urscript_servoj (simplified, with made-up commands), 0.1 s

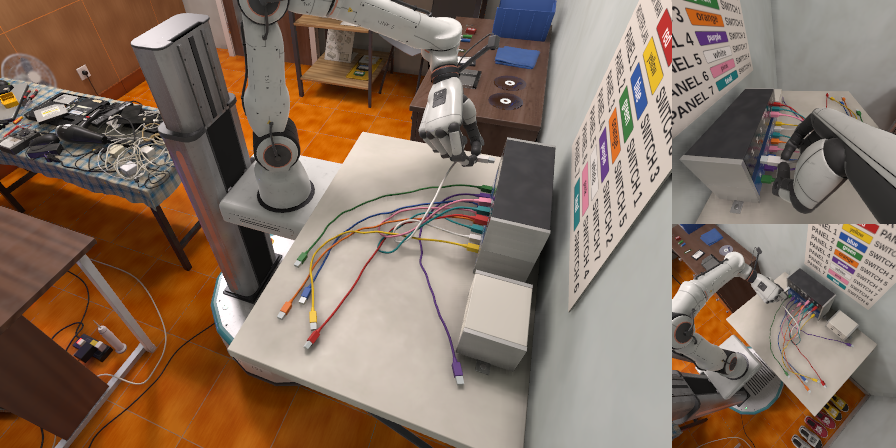R joints -31 -1 117 -79 92 136, 557 56 112, 58 -11 -81, -19 -98 0, 0, tips 24 53 154, 26 80 157, 9 64 89, -14 61 79, -31 59 72. Torso joints 369. Base. Camera 557 -735 698, -29 62 -73, 93 37 -5
servoj([-0.5468, -0.0240, 2.0406, -1.3712, 1.5996, 2.3741])
rq_move(255)
set_thumb([0.024, 0.053, 0.154])
set_index([0.026, 0.080, 0.157])
set_middle([0.009, 0.064, 0.089])
set_ring([-0.014, 0.061, 0.079])
set_little([-0.031, 0.059, 0.072])
set_torso([0.369])
set_base([0.000, 0.000, 0.0000])

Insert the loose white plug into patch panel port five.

servoj([-0.5293, -0.0644, 2.0566, -1.3717, 1.6391, 2.3147])
set_thumb([0.026, 0.064, 0.148])
set_index([0.028, 0.068, 0.150])
set_ring([-0.015, 0.061, 0.079])
set_base([0.000, 0.000, -0.0001])
